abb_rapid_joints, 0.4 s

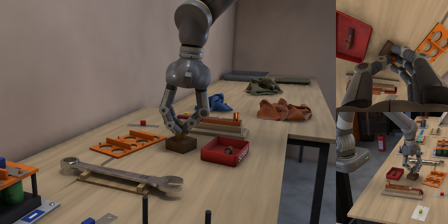R joints 26 17 35 118 -25 50 -21, 535 54 65, 9 4 -100, 91 41 10, 6, tips 0 -12 174, 30 6 175, 0 17 179, -30 7 175. Torso joints 677. Camera 158 736 286, 51 -83 -23, -85 -53 1
MoveAbsJ [25.6,17.4,35.0,117.9,-25.1,49.8,-21.0], vmax, fine, tool0;
g_MoveTo 6.4;
Set_thumb [0.0,-12.4,173.9];
Set_index [30.3,6.2,174.8];
Set_middle [0.0,17.3,178.5];
Set_ring [-30.3,7.0,174.7];
Set_torso [677.3];

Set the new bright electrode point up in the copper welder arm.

MoveAbsJ [27.8,13.3,36.4,115.8,-22.9,56.4,-27.5], vmax, fine, tool0;
g_MoveTo 0.0;
Set_thumb [0.0,-5.8,172.2];
Set_index [30.3,7.3,176.2];
Set_middle [0.0,4.3,174.2];
Set_ring [-30.3,8.1,175.7];
